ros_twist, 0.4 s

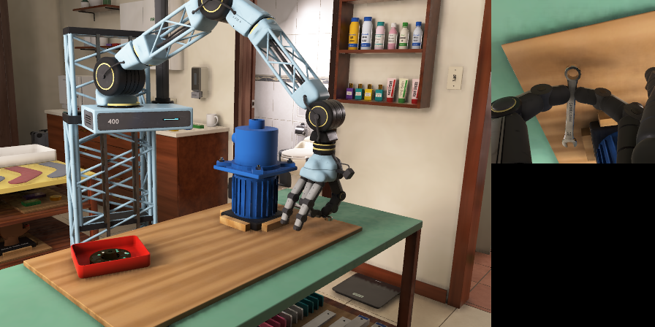R 774 349 849, 0 2 -100, 4 -100 -2, 4, tips 0 -16 158, 30 107 171, 0 12 160, -30 102 172. Base. Camera 1687 -441 1240, -84 50 -21, 51 86 2

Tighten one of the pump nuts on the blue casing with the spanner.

twist: {linear: {x: 0.047, y: -0.018, z: 0.047}, angular: {x: -0.01, y: 0.01, z: 0.34}}
gripper: {position: 0.000}
thumb: {thumb_x: 0.000, thumb_y: -0.002, thumb_z: 0.000}
index: {index_x: 0.000, index_y: -0.020, index_z: 0.013}
middle: {middle_x: 0.000, middle_y: 0.001, middle_z: 0.000}
ring: {ring_x: 0.000, ring_y: -0.010, ring_z: 0.006}
cmd_vel: {linear: {x: 0.000, y: 0.000}, angular: {z: 0.000}}
